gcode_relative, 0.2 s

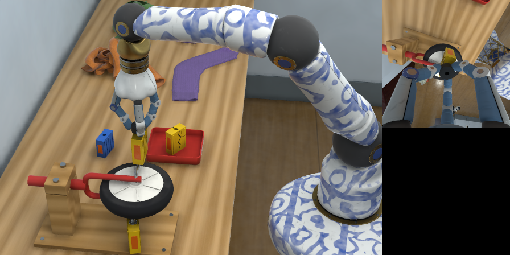R 533 71 276, 0 0 -100, -100 8 0, 25, tips 0 -20 145, 21 9 146, -14 12 145. Base. Camera 117 1136 1091, 22 -78 -58, -96 -27 0

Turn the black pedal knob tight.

G91 G1 X0.3 Y0.4 Z0.0 A0.0 B-0.1 C-1.4 S9.5
